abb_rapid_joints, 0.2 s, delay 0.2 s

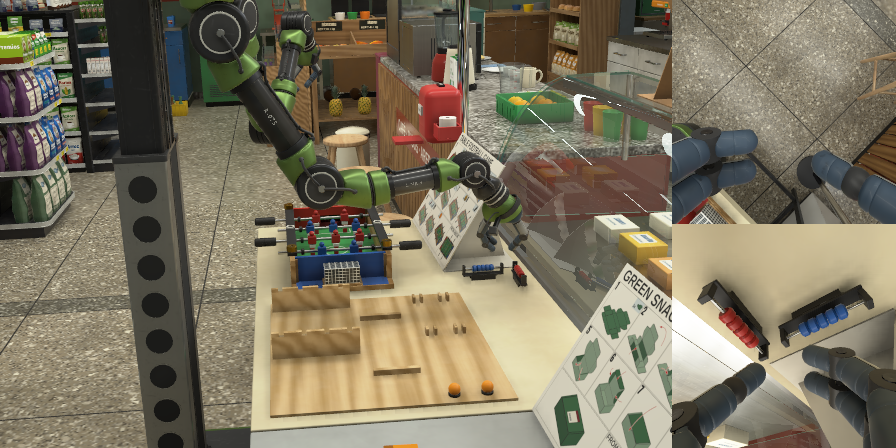R joints -6 24 73 -1 -52 -138, 705 -97 897, 14 42 -90, -91 42 5, 28, tips 0 -23 145, 12 22 146, -12 22 147. L joints 65 27 121 2 -103 150, 266 706 1168, -22 26 -94, 76 65 0, 36, tips 0 27 129, 12 -26 130, -12 -26 131. Torso joints 688. Base. Camera 190 -1918 1559, 6 95 -31, 100 -8 -4
T_ROB_R: MoveAbsJ [-6.3,23.7,72.6,-1.4,-52.2,-138.4], vmax, fine, tool0;
T_ROB_R: g_MoveTo 28.0;
T_ROB_R: Set_thumb [0.0,-22.8,145.3];
T_ROB_R: Set_index [11.5,22.3,146.4];
T_ROB_R: Set_middle [-11.5,22.4,146.7];
T_ROB_L: MoveAbsJ [64.9,26.7,120.7,1.8,-103.2,149.6], vmax, fine, tool0;
T_ROB_L: g_MoveTo 36.1;
T_ROB_L: Set_thumb [0.0,27.4,129.2];
T_ROB_L: Set_index [11.5,-25.8,130.4];
T_ROB_L: Set_middle [-11.5,-25.8,130.7];
Set_torso [687.5];
Set_base [0.0,0.0,0.0];

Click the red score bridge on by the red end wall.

T_ROB_R: MoveAbsJ [-11.9,25.9,65.8,-17.4,-41.5,-152.1], vmax, fine, tool0;
T_ROB_R: Set_thumb [0.0,-22.5,145.3];
T_ROB_R: Set_index [11.5,22.4,146.4];
T_ROB_R: Set_middle [-11.5,22.0,146.1];
T_ROB_L: MoveAbsJ [64.9,26.7,120.8,1.8,-103.2,149.6], vmax, fine, tool0;
T_ROB_L: g_MoveTo 35.8;
T_ROB_L: Set_thumb [0.0,27.5,129.1];
T_ROB_L: Set_index [11.5,-25.9,130.3];
T_ROB_L: Set_middle [-11.5,-25.8,130.0];
Set_base [-0.2,0.0,0.0];
